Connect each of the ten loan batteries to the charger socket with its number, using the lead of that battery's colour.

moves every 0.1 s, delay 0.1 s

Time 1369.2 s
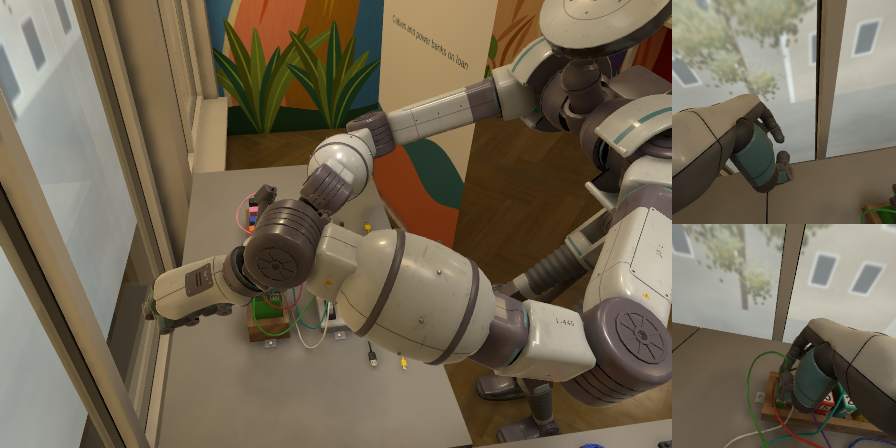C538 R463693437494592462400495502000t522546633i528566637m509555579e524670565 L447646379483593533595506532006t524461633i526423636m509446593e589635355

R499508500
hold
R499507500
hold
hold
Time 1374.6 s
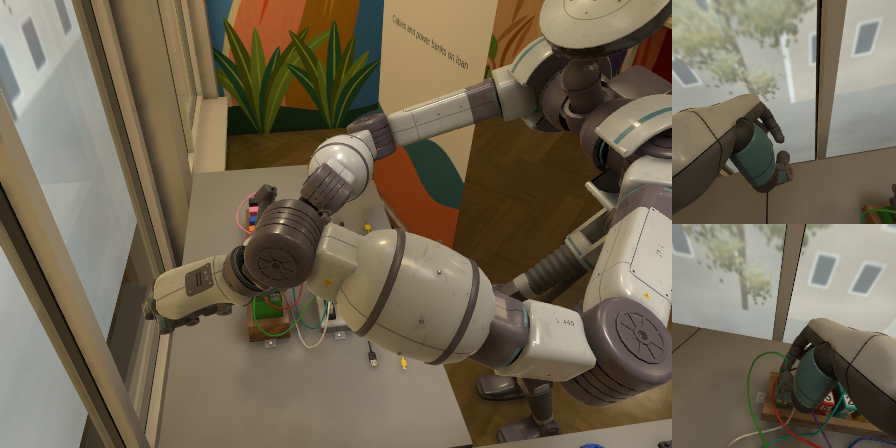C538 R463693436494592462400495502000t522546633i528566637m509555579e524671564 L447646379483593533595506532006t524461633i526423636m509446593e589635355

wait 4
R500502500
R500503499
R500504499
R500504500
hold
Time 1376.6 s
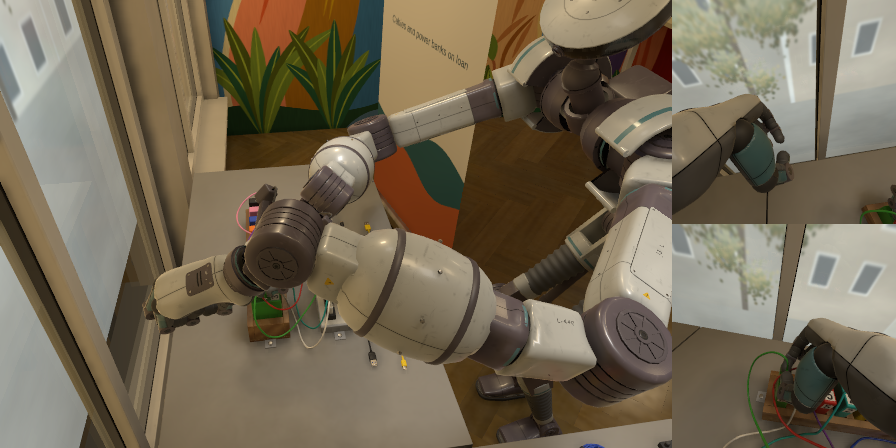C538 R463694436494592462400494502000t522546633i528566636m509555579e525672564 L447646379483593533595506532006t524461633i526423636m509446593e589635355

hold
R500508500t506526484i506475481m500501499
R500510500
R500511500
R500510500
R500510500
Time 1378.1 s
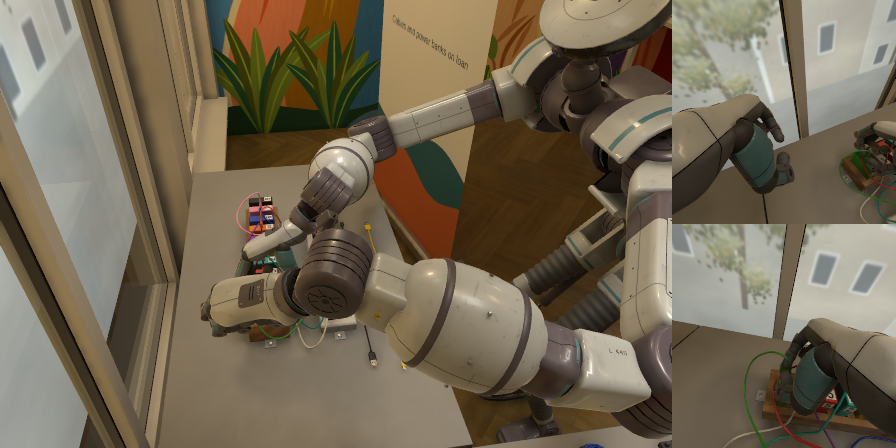C538 R463695436494593462400495502003t524541633i527576635m509554593e525673564 L472657384494593536600506503009t524463633i526421636m509446593e611640344

R499474510500499501500t500500501 L550524510501519499500e535505489
R501462515502495501500t500501500 L548527509501519498500e532504491
R505457518503491502500m500500498 L545530509501518498500e531502492
R508461518504487504500 L541534508501517498500
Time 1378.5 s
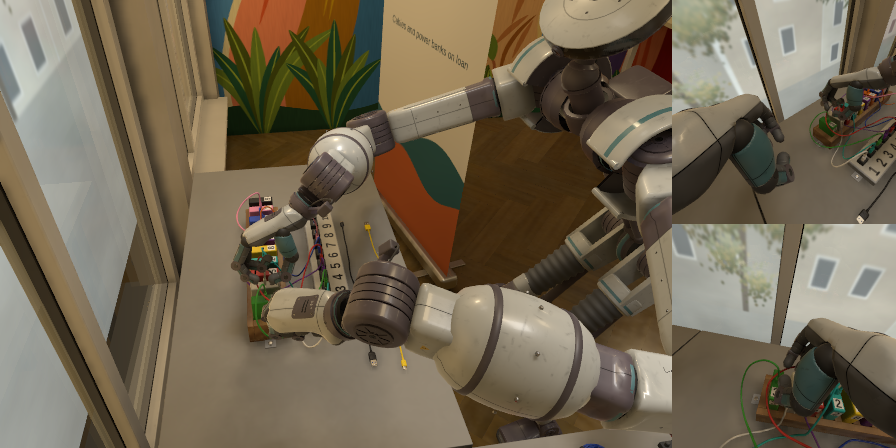C538 R463683441495593464400493497005t524540634i526577636m509554597e522665570 L492667388504593536597505476009t524463633i526421636m509446593e626642340

R511472516505484504500m500500497e496479522 L536537507501515498500
R512479514506483505500m500500498 L527533505501512499500
R513484515506483505500 L518527504501509499500
R515490516505483504500 L509516502501505499500
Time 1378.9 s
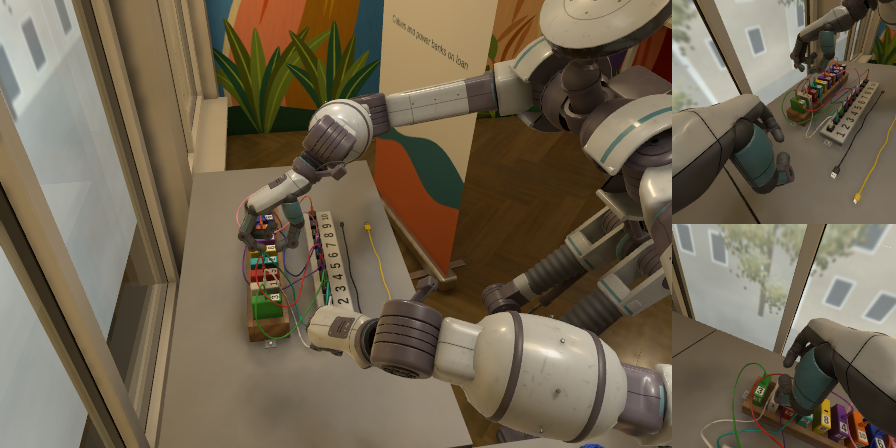C538 R468671448495595470404487474005t524540633i526576636m509554594e521658580 L506681391512593535591504458009t524463633i526421636m509446593e634643339

R515492518505483504500 L503505501
R516495519505482505500
R517497519506482505500e505491528
R518499519506483504500e505491527
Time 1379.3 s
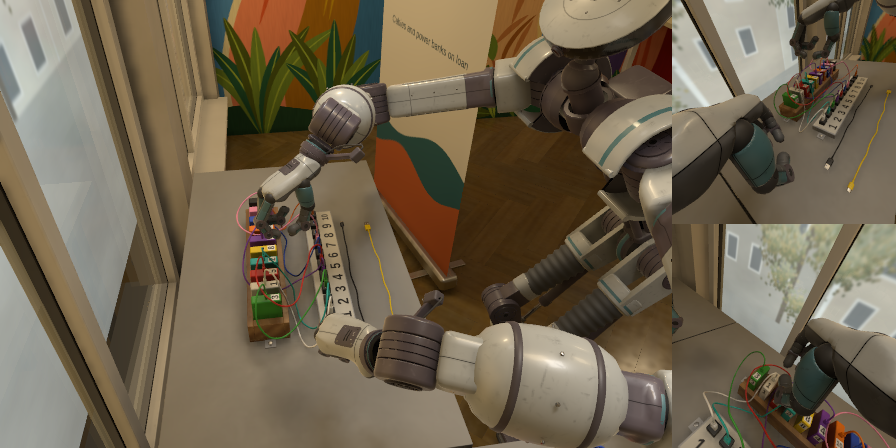C538 R475668456494597476415482450005t524540633i526576636m509554593e523655591 L508684391513593535590504456009t524463633i526421636m509446593e634644339

R518500519506483504500e506493526
R518501520505482504500e507495526
R518499520505482505500 L500500500
R518500520506483505500
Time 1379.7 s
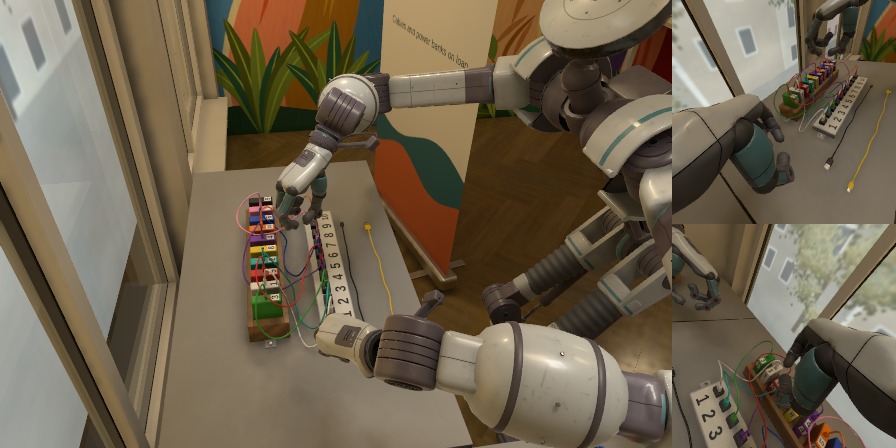C538 R483668464492598482432482429005t524540633i526576636m509554593e526653602 L508684391513593535590504456009t524463633i526421636m509446593e634644339

R518499520506483504500
R518500520506483504500
R518501520506483504500
R518504520506483504500
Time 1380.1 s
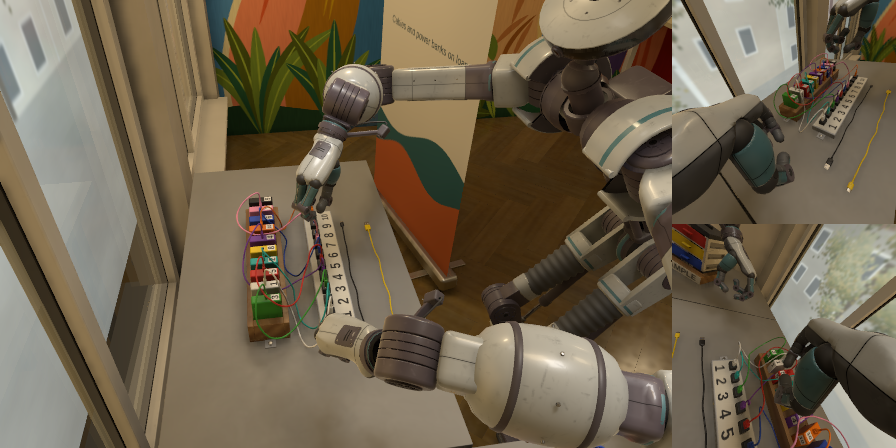C538 R490668473488599488454484413005t524540633i526576636m509554593e529650611 L508684391513593535590504456009t524463633i526421636m509446593e634644339

R518508519505482504500
R517517518505482504500e510499518
R516528518506483504500
R513540516506484504500
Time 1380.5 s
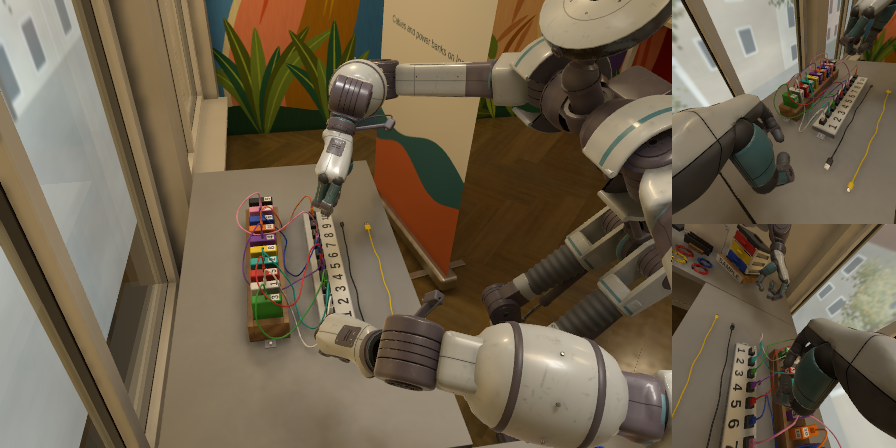C538 R497673481483598492479489403005t524540633i526576636m509554593e533650619 L508684391513593535590504456009t524463633i526421636m509446593e634644339

R512549513505485504500
R509552511504487503500
R508553509504489503500e511518509
R507552508504490503500e510516507
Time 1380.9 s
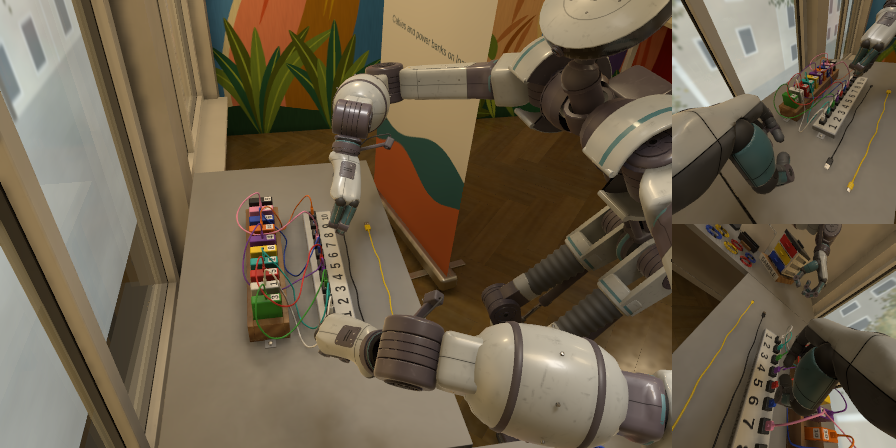C538 R502693487478597495500495400005t524540633i526576636m509554593e538659624 L508684391513593535590504456009t524463633i526421636m509446593e634644339

R507549508503491503500e509515505
R506540507503492502500
R505530505502494502500
R503516502501497501500
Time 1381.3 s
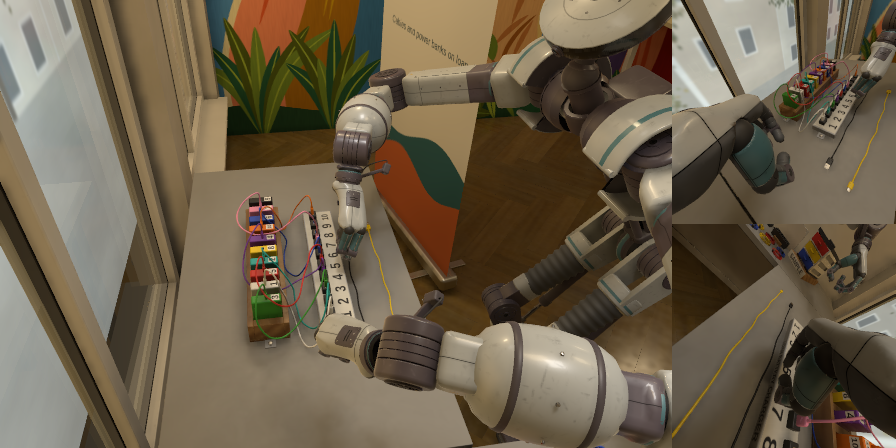C538 R505712490475597496513500401005t524540633i526576636m509554593e542664626 L508684391513593535590504456009t524463633i526421636m509446593e634644339

hold
hold
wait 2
R501504499500499500500
R502507499
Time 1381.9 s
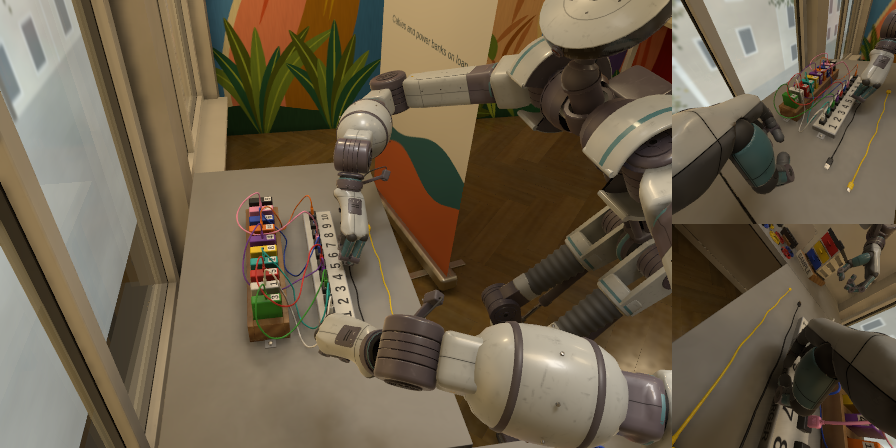C538 R505715490474597496515500401005t524540633i526576636m509554593e542665626 L508684391513593535590504456009t524463633i526421636m509446593e634644339

R502506499
hold
hold
hold
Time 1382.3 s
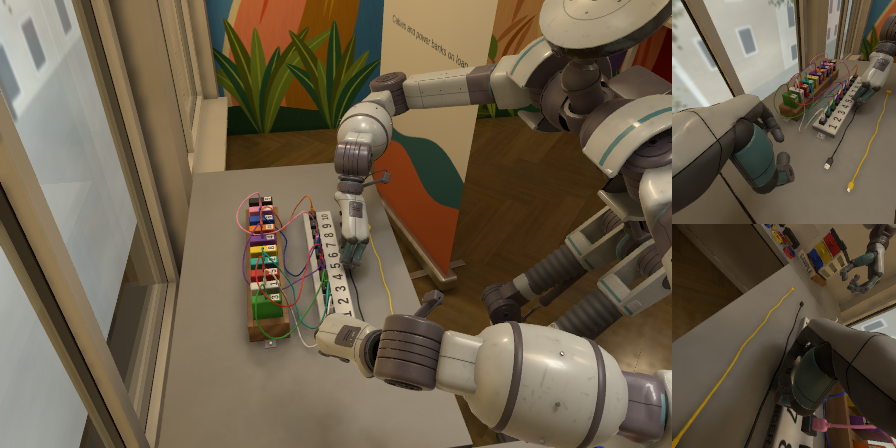C538 R506716490474597496516500401005t524540633i526576636m509554593e542666625 L508684391514593535590504456009t524463633i526421636m509446593e634644339

R500501500
R500503500
R500505500
R500505500
R500505500
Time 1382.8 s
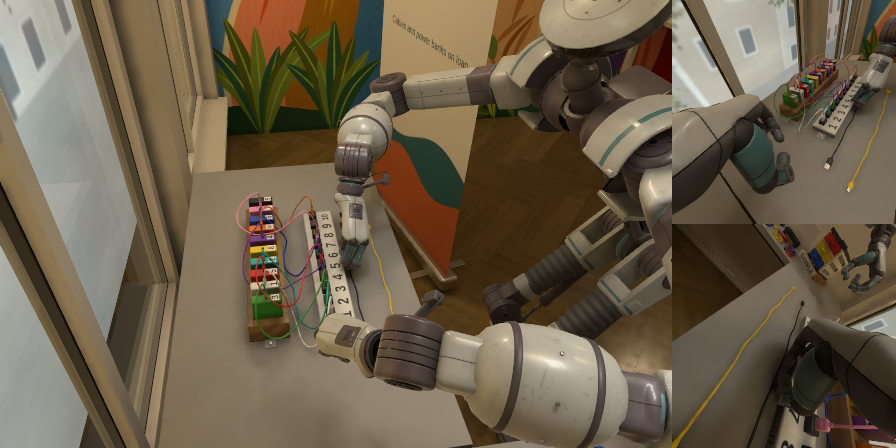C538 R506718490474597496516500401005t524540633i526576636m509554593e542667625 L508684391514593535590504456009t524463633i526421636m509446593e634644339

R500506500
R500506500
R500506500
R500500500
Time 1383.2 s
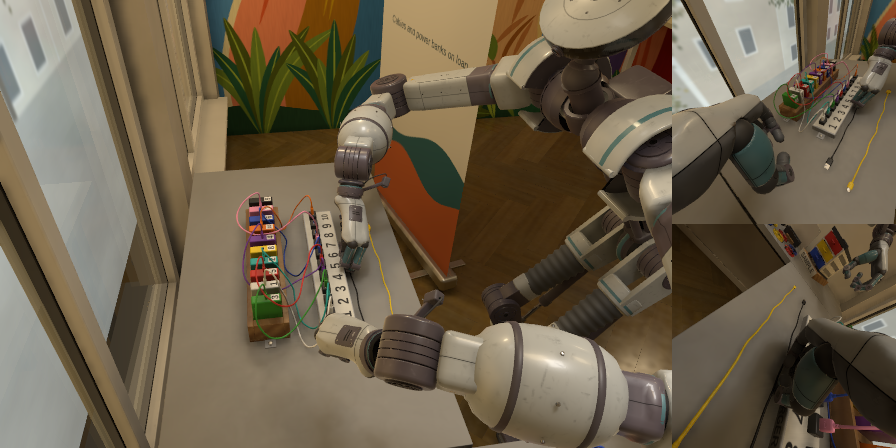C538 R506720490474596496515500401004t524540633i527576635m509554593e543668625 L508684391513593535590504456009t524463633i526421636m509446593e634644339

R500499501
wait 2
Ri500499500
hold
R500501500i500499499
R501503500
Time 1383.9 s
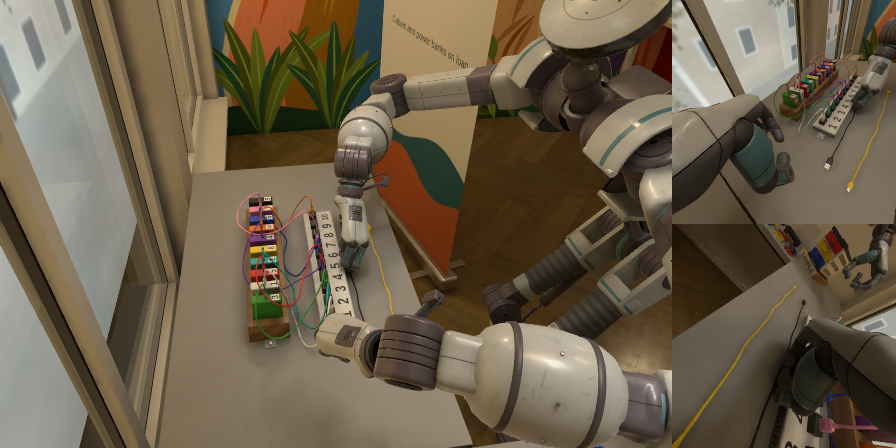C538 R506719490474597496515500401004t524540633i526576635m509554593e543667625 L508684391513593535590504456009t524463633i526421636m509446593e634644339

R501505500
R500500500
hold
Ri500501501
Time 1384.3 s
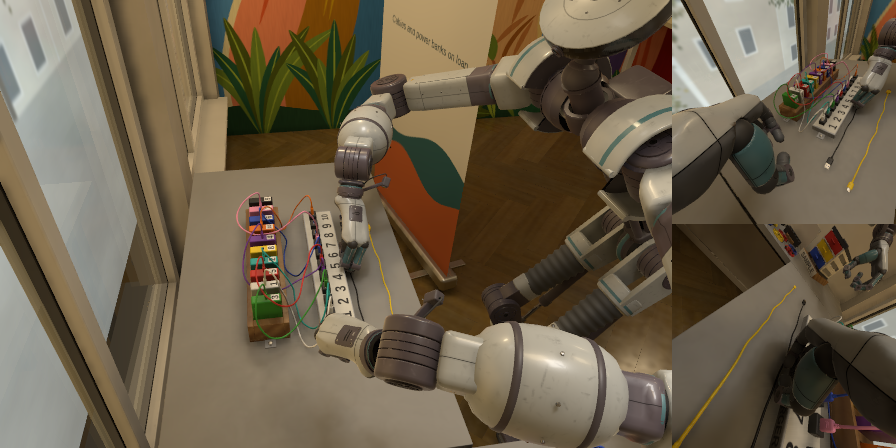C538 R506719490474597496515500401004t524540633i527575635m509554593e543668625 L508684391514593535590504456009t524463633i526421636m509446593e634644339

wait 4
R500502501
R501504501499500499500
R500500500500500500500i499500501
hold
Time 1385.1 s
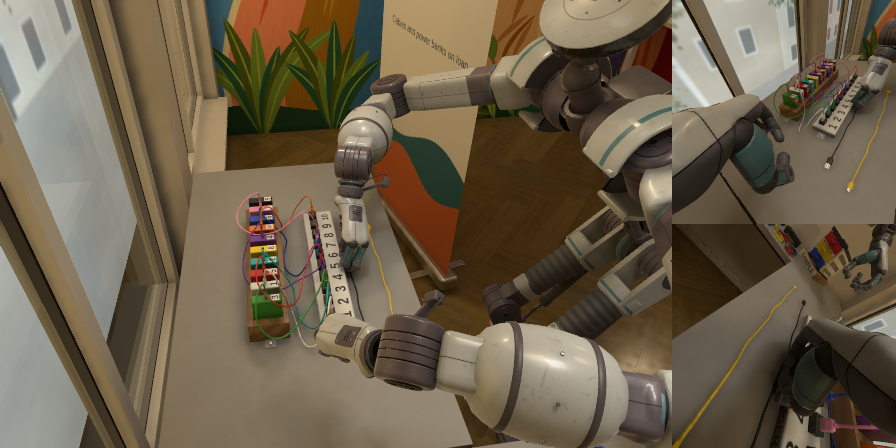C538 R506720490475597495515499401004t524540633i527576635m509554593e543668626 L508684391513593535590504456009t524463633i526421636m509446593e634644339

hold
hold
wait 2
R502501501i500501500
R508501502
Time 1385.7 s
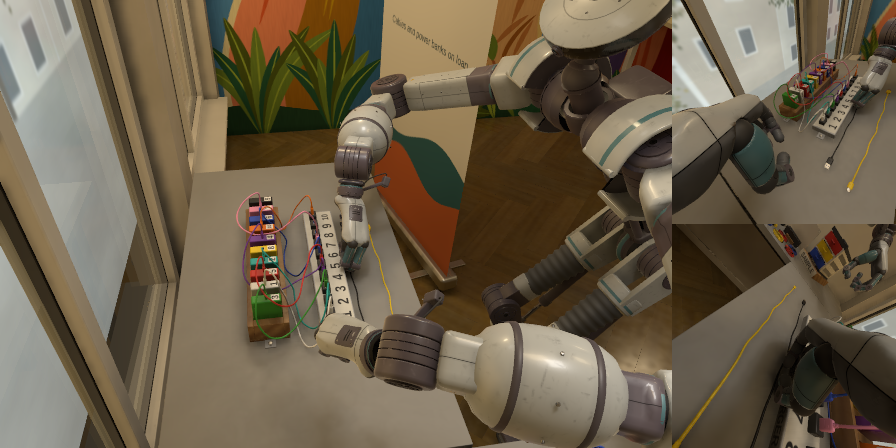C538 R506719490474597496515500401004t524540633i526576636m509554593e543668625 L508684391513593535590504456009t524463633i526421636m509446593e634644339

R514501502500500499500
R517500502
R518500503
R518500503
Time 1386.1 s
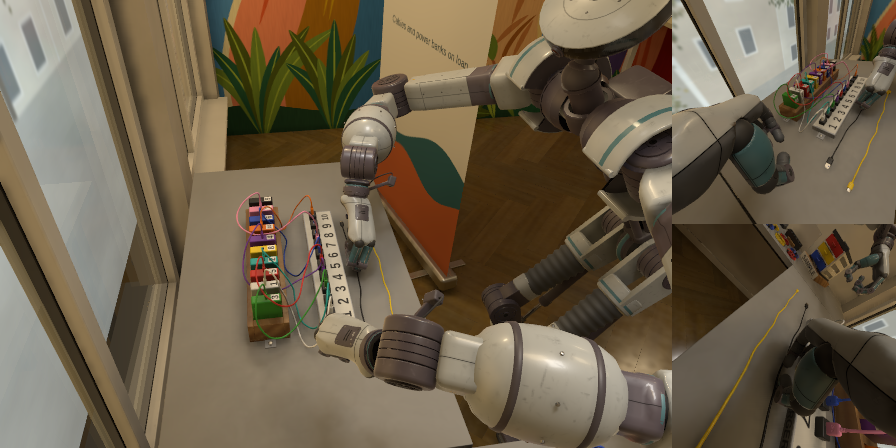C538 R512719491475597496515500401004t524540633i526576635m509554593e545668628 L508684391513593535590504456009t524463633i526421636m509446593e634644339

R516499502
R510490501499501500500
R504482501499503500500
R501485500499508499500
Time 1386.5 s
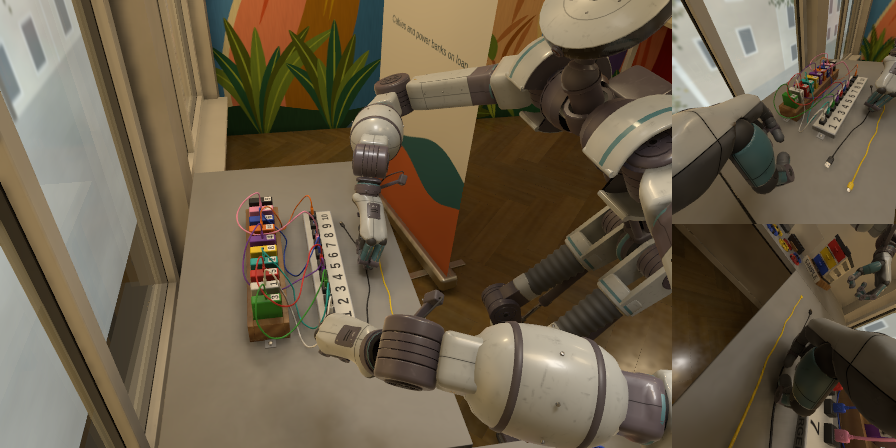C538 R517717492475597495514499401005t524540633i526576635m509554593e546668630 L508684391514593535590504456009t524463633i526421636m509446593e634644339

R500495500499514498500
R500500500498517497500e503505501
R501500500498518497500
R501500500498518498500
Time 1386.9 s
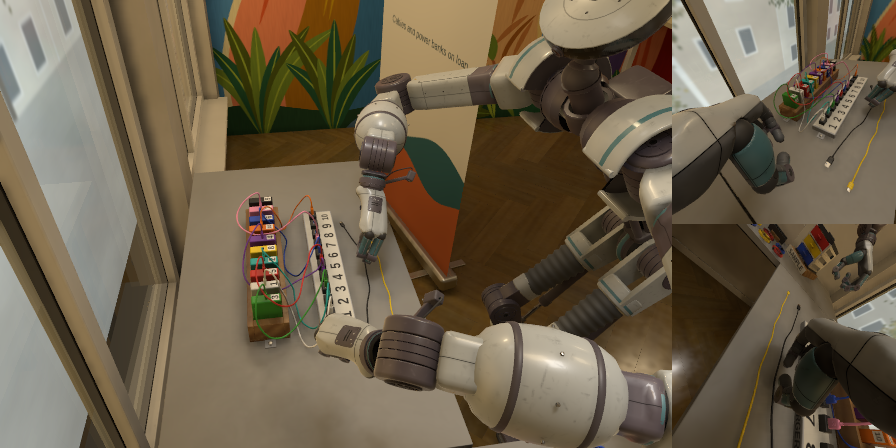C538 R517714492477597499494497400005t524540633i526576635m509554593e547669630 L508684391514593535590504456009t524463633i526421636m509446593e634644339

R501501500498518498500
R500501500498518498500
R501501500498518498500
R501501500498518498500
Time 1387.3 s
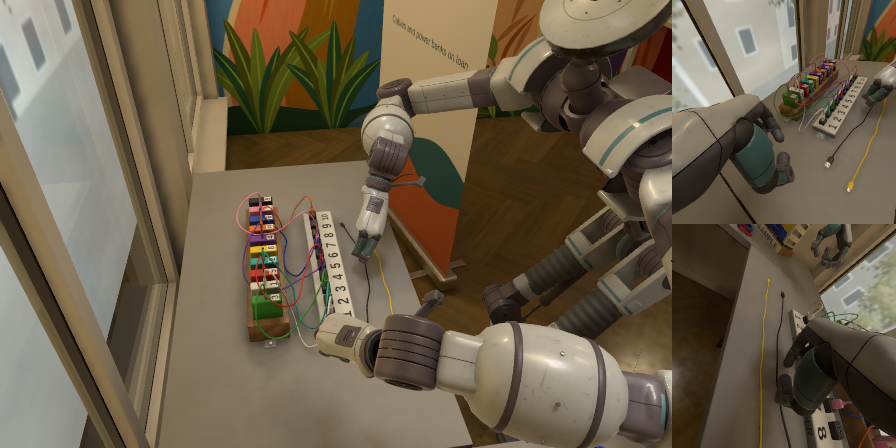C538 R518714492481598501467495406005t524540633i526577635m509554593e549675629 L508684391513593535590504456009t524463633i526421636m509446593e634644339

R501501501498518498500
R501501501498518498500e500509491
R500501500498518498500
R500501500499518498500
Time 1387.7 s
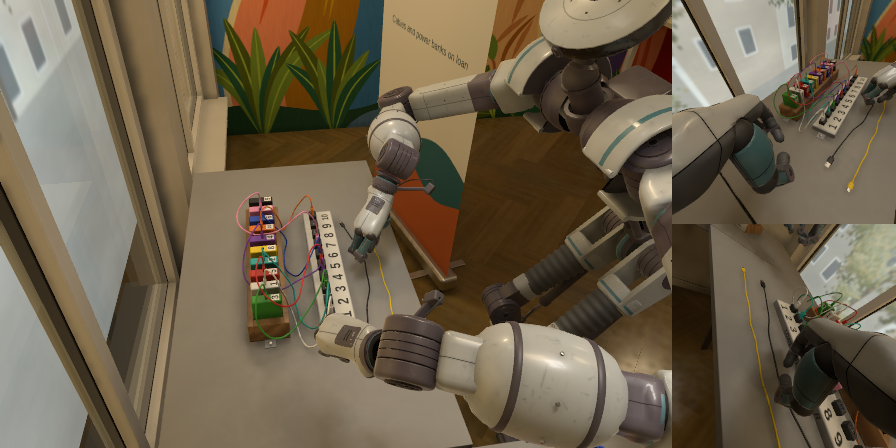C538 R518715493485599503443494418005t524540633i526577635m509554593e549680626 L508684391513593535590504456009t524463633i526421636m509446593e634644339

R501502500499518498500
R501502500498518498500
R501502501498518498500
R500501501499518498500
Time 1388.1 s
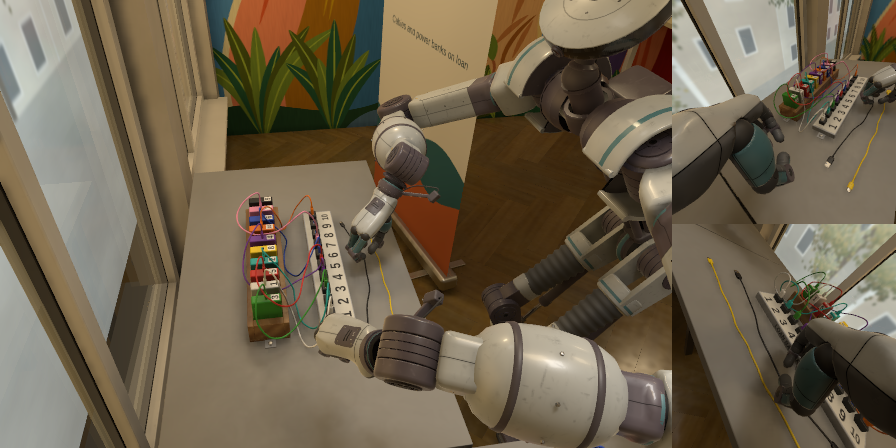C538 R519716493490599503423494437005t524540633i526577635m509554593e550686621 L508684391514593535590504456009t524463633i526421636m509446593e634644339

R500501500499518498500
R501503500499518497500e497511483
R501503500499518497500
R500502501499518498500
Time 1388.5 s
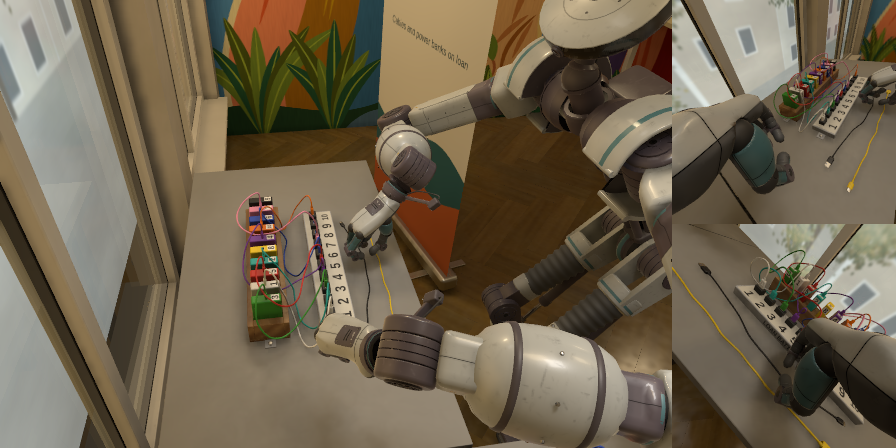C538 R519716493495600503409497460005t524540633i526577635m509554593e549691614 L508684391514593535590504456009t524463633i526421636m509446593e634644339

R501502501499518498500
R501503500499518498500
R501503500499516498500e498510483
R500502500499513498500
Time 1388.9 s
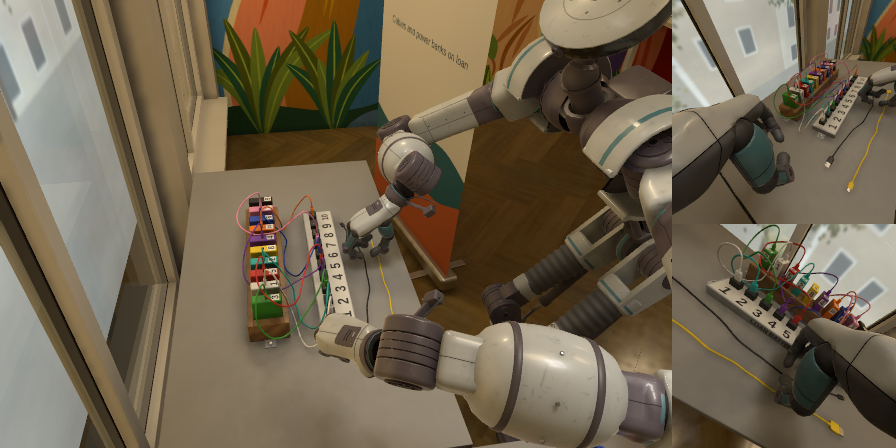C538 R520717494499600501401499485005t524540633i526577635m509554593e549697607 L508684391514593535590504456009t524463633i526421636m509446593e634644339

R500501501499510499500
R500501500500506499500
hold
hold
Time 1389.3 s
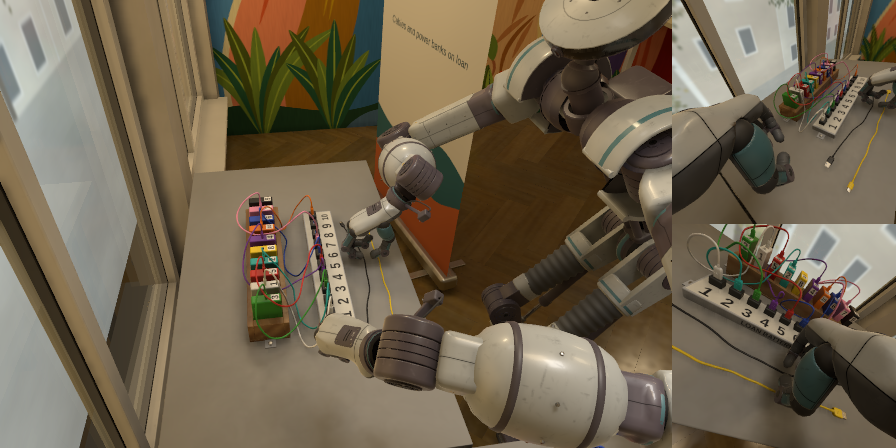C538 R520718494501600499400501498005t524540633i526577635m509554593e549699604 L508684391514593535590504456009t524463633i526421636m509446593e634644339

hold
R499499500501494501500i500499500
R498498500501488502500
R498497500501485502500
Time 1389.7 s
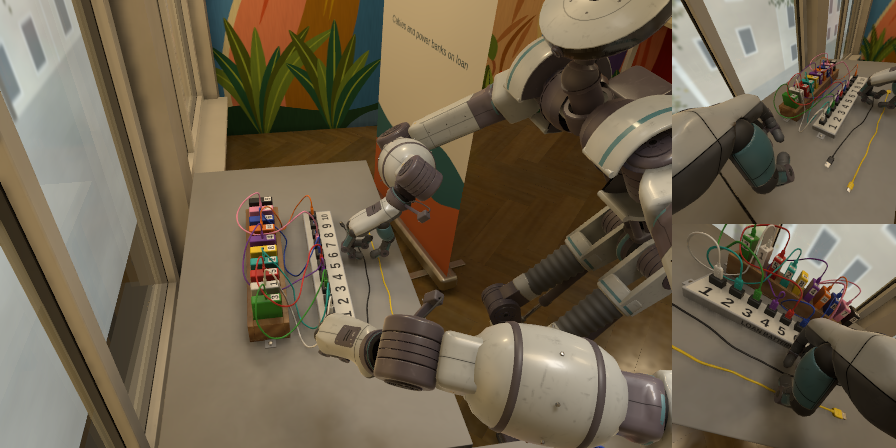C538 R519717494500600501400500492004t524540633i526576635m509554593e549697606 L508684391514593535590504456009t524463633i526421636m509446593e634644339

R498497499501483502500e499485518
R497496499501481502500
R497496499501481502500
R497497500501481501500
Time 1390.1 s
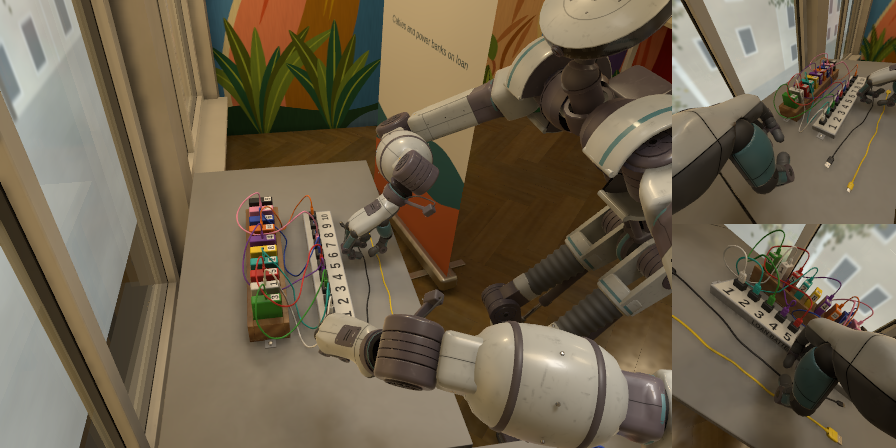C538 R518716493496600503406497467004t524540633i526576635m509554593e549691613 L508684391513593535590504456009t524463633i526421636m509446593e634644339

R497496500501481502500
R497496499501481502500
R497496499501481502500e499484516
R497496499501481502500
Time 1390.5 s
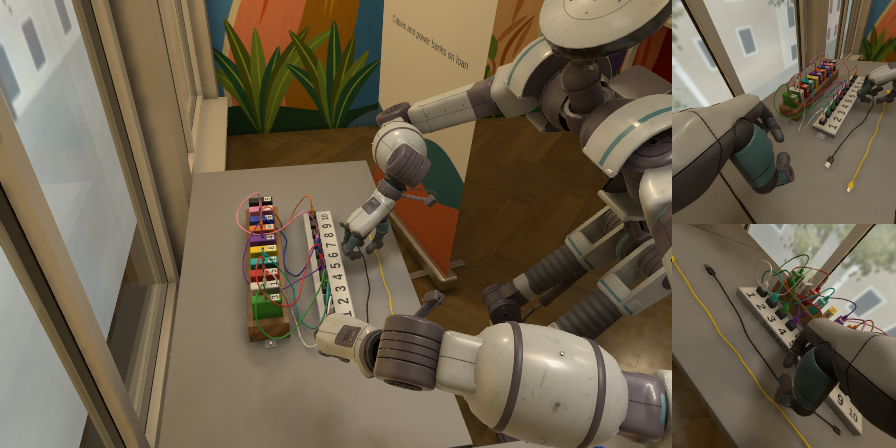C538 R517715493493600504419496442004t524540633i526576635m509554593e549685620 L508684391513593535590504456009t524463633i526421636m509446593e634644339

R496497500501481502500
R497498500501481501500
R496499500501481501500
R497500500501481502500
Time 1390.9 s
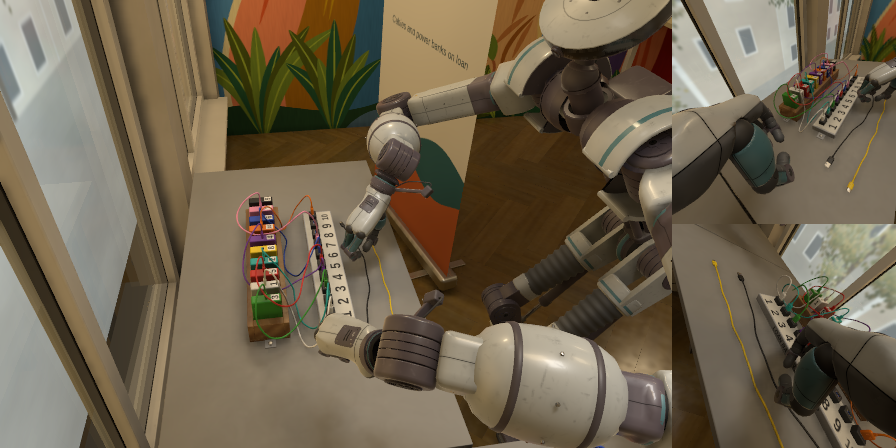C538 R515713493489599503438496422004t524540633i526576635m509554593e548679625 L508684391513593535590504456009t524463633i526421636m509446593e634644339

R497501500501482502500
R496501500502482502500
R497501500502481501500
R497501499501481501500e496485505
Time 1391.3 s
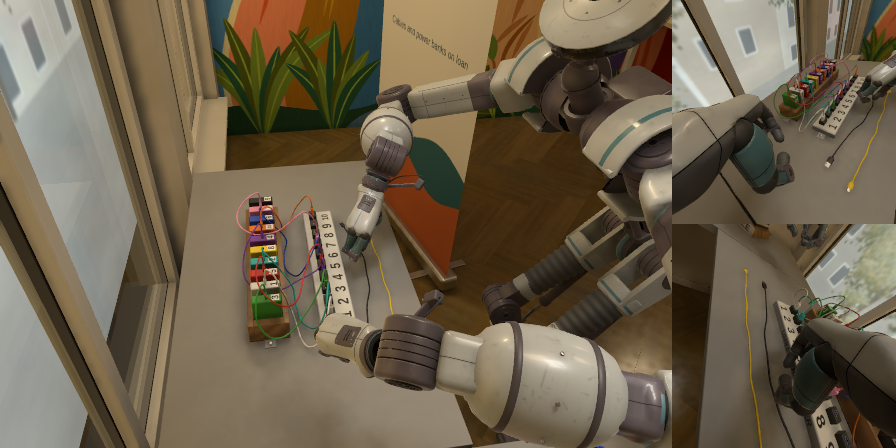C538 R514714492485599502462496408004t524540633i526576635m509554593e548675627 L508684391513593535590504456009t524463633i526421636m509446593e634644339

R497501500501481501500
R496501500502482502500
R497501500502482502500
R496501500501482502500
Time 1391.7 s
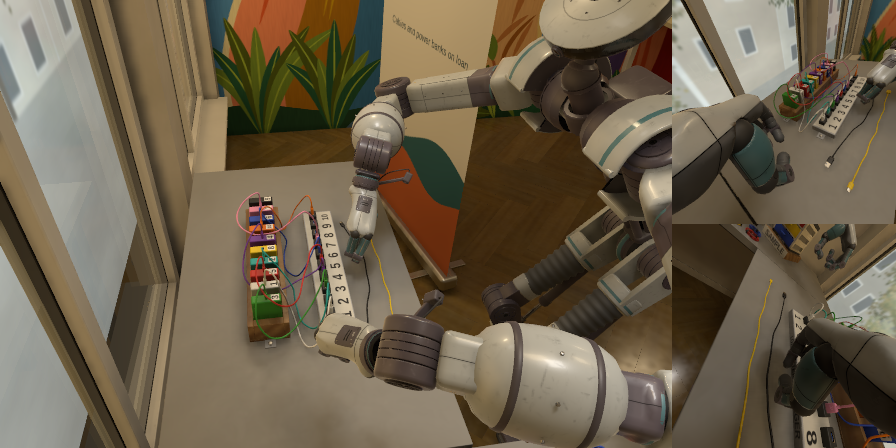C538 R512714492481598500489498401004t524540633i526576635m509554593e546670628 L508684391514593535590504456009t524463633i526421636m509446593e634644339

R496500500501483501500
R497501500501486501500
R499501500501489501500
hold
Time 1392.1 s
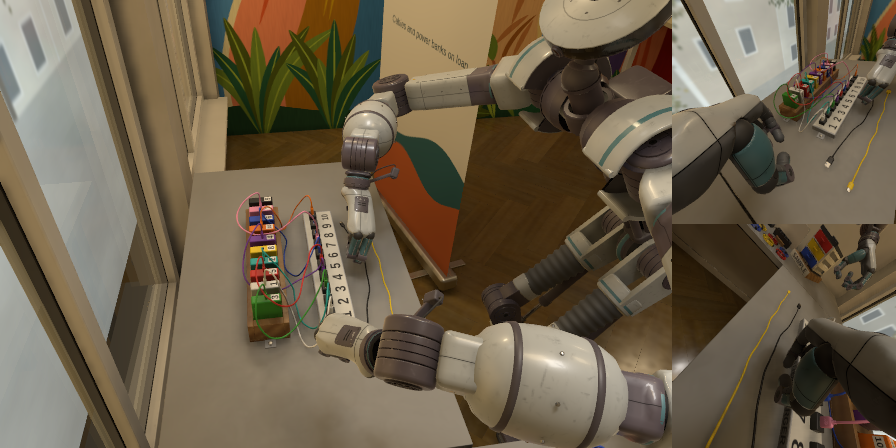C538 R511715492480598497512499401004t524540633i526576635m509554593e544668627 L508684391514593535590504456009t524463633i526421636m509446593e634644339

R500500500
hold
hold
R500504499
R500507499
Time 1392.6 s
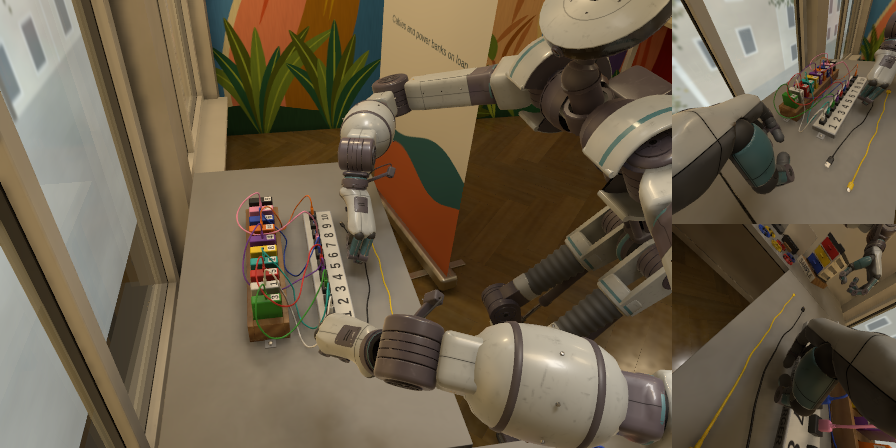C538 R511715492479598497515500401004t524540633i526576635m509554593e544668627 L508684391513593535590504456009t524463633i526421636m509446593e634644339

R500506500501499500500
hold
R499500500500500500500
hold
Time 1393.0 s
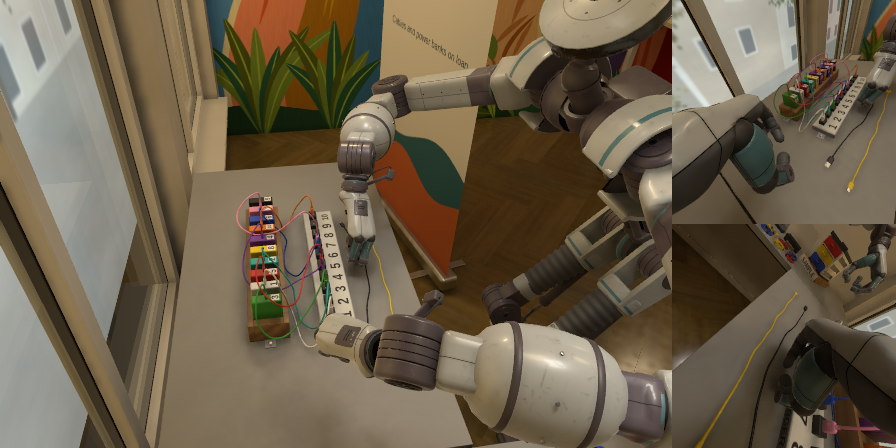C538 R511717492480598497515500401004t524540633i526576635m509554593e544669626 L508684391514593535590504456009t524463633i526421636m509446593e634644339

R500500500
R500502500
R500504500
R500505500
R500505500
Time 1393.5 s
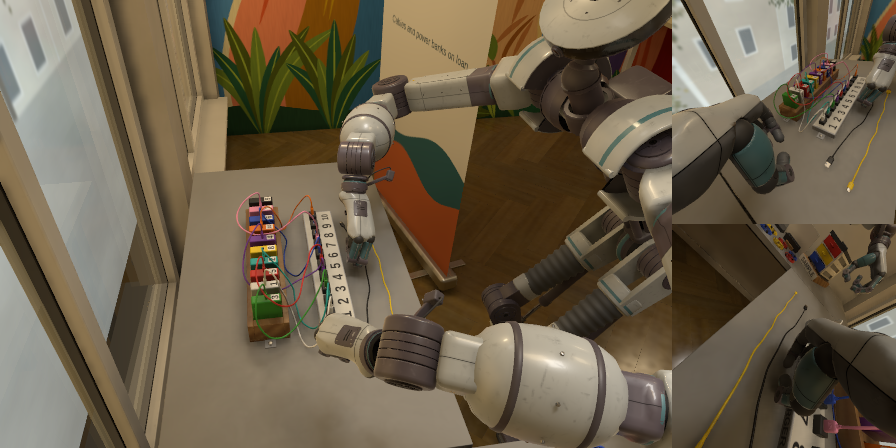C538 R511718492480598497515500401004t524540633i526576635m509554593e544669626 L508684391514593535590504456009t524463633i526421636m509446593e634644339

R500506500
R500506500
R500506500
R500506500
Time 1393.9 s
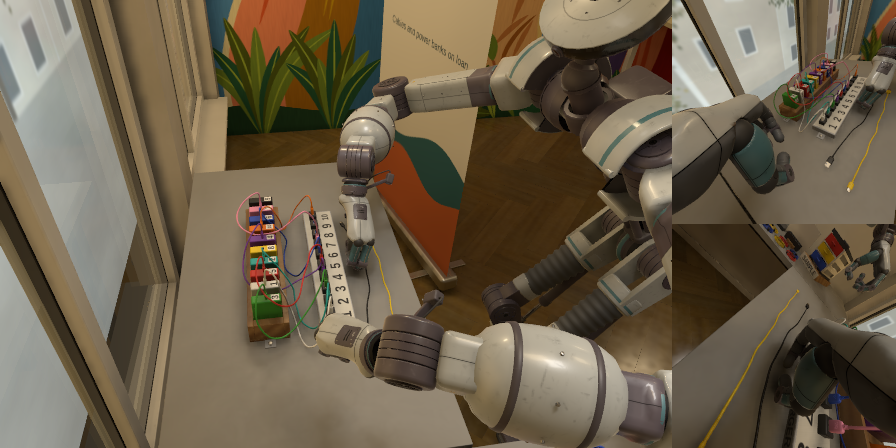C538 R511720492480598497515500401004t524540633i527576635m509554593e545670626 L508684391514593535590504456009t524463633i526421636m509446593e634644339

R500500500
Ri500501501
hold
hold
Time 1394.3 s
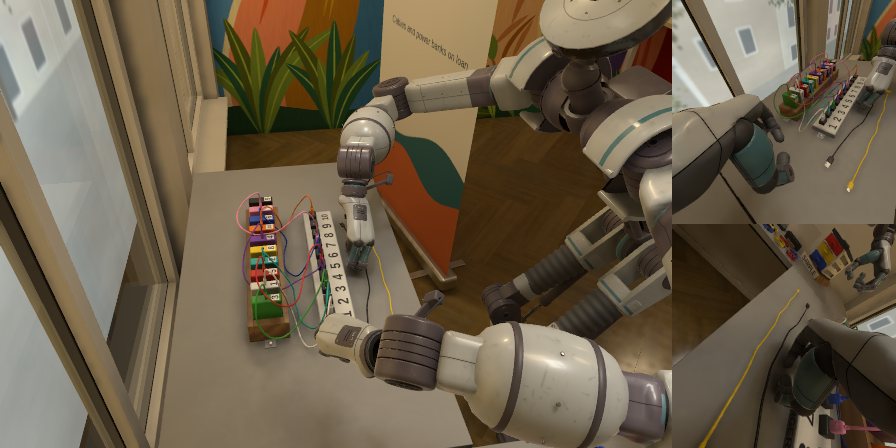C538 R510720492480598497515500401004t524540633i527576635m509554593e545670626 L508684391514593535590504456009t524463633i526421636m509446593e634644339

hold
hold
R505500500
R509500501
R510500502
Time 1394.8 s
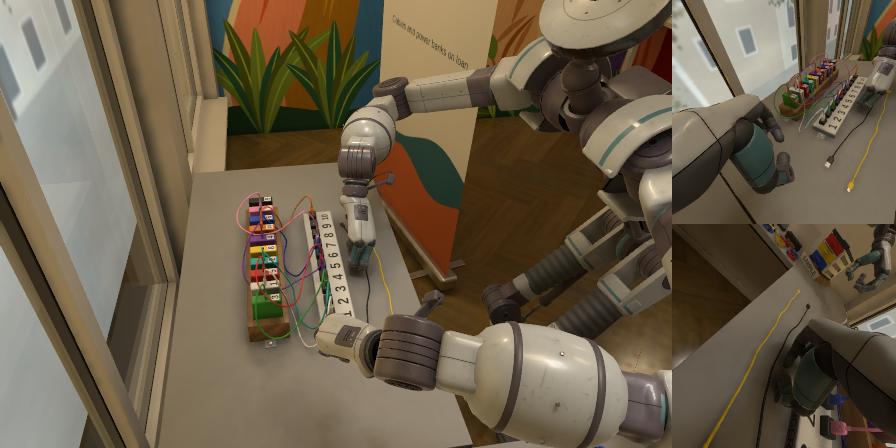C538 R512720492480598497515500401004t524540633i527576635m509554593e545671627 L508684391514593535590504456009t524463633i526421636m509446593e634644339

R509500502i499500501
R510500502
R509498501
R506490501500501500500
